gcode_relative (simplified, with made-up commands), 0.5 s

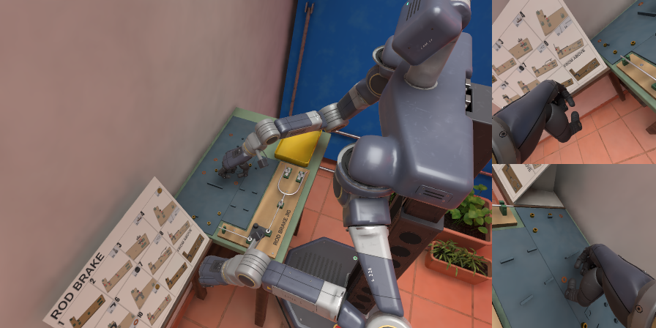R 481 27 33, 1 1 -100, 87 50 2, 13, tips 17 28 106, 17 67 108, 6 44 74, -10 40 66, -22 39 59. L 361 397 64, 0 0 -100, -100 1 0, 3, tips 18 -34 106, 18 -60 108, 7 -44 74, -10 -40 66, -22 -39 60. Base. Camera 138 705 1005, 26 -59 -76, -92 -39 0

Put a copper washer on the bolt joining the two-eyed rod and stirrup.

T1 G91 G1 X-0.9 Y-1.2 Z-4.8
T2 G91 G1 X0.1 Y0.3 Z-0.2
